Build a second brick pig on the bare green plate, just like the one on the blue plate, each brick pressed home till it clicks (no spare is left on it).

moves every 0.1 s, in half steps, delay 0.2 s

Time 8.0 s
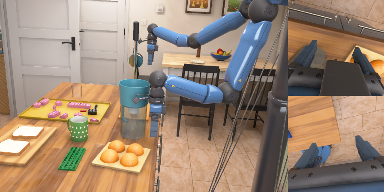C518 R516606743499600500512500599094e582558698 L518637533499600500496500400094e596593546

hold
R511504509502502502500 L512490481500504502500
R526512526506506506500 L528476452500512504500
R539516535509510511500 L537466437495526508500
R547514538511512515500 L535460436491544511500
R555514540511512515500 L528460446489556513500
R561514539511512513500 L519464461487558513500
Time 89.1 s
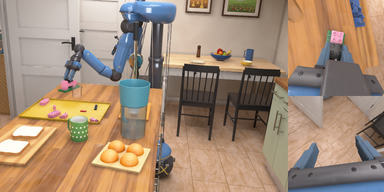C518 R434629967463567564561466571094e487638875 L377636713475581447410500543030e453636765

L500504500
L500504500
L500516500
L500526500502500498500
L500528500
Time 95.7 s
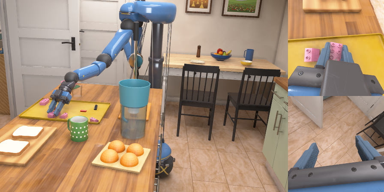C518 R434629967463567564561466571094e487638875 L388647591473564428407500536030e440597704

L498438553
L498444575500502500500
L497454591
L494460597
L496466597
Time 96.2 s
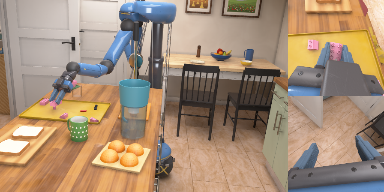C518 R434629967463567564561466571094e487638875 L388633604472564429407500537030e443610713

L496468597500502500500
L495468599
L495470599500502500500
L495474601
L495478601
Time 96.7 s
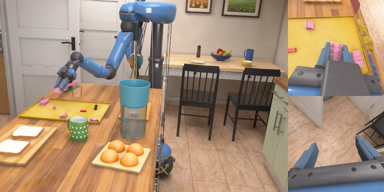C518 R434629967463567564561466571094e487638875 L387624632471564429407500538030e445623730

L495484601502502498500
L495488603
L494492605500502500500
L495496603
L495502603
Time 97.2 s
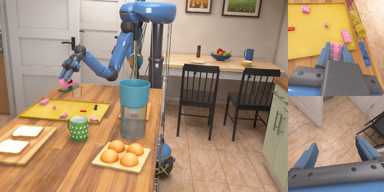C518 R434629967463567564561466571094e487638875 L385619661470564430408500540030e448630744

L495506603500502500500
L495510603
L495514603
L495518603502502500500
L495518603
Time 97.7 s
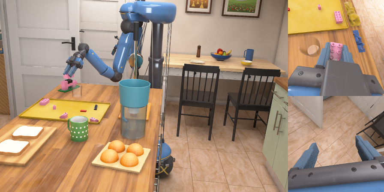C518 R434629967463567564561466571094e487638875 L384621689469564430409500541030e454635759

L495520603500502500500
L493520599
L495520580500502500500
L497518560
L497516538
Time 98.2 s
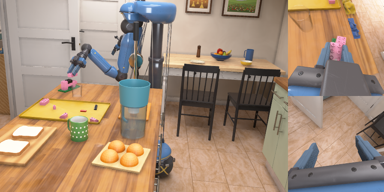C518 R434629967463567564561466571094e487638875 L383626717468564430409500542030e463638769

L498516522
L498512510
L499504504
hold
hold
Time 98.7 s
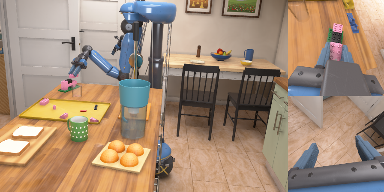C518 R434629967463567564561466571094e487638875 L382630725467564431410500543030e467638771

L500506500
L500516500
L500522500
L500524498
L500516498
L499508496
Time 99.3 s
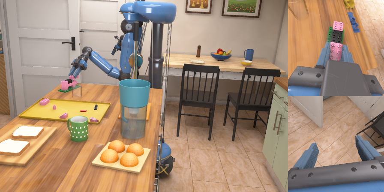C518 R434629967463567564561466571094e487638875 L382633725467564430410500543030e469638771

L498506498
L500504500
L500504500
L500506500
L500516500502500498500
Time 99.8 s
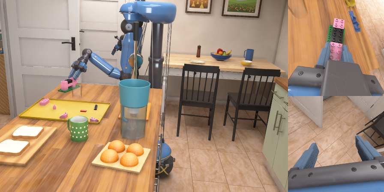C518 R434629967463567564561466571094e487638875 L382636724467564430410500543030e470638771

L500528500
L500530500505500497500
hold
hold
L500512500502500498500
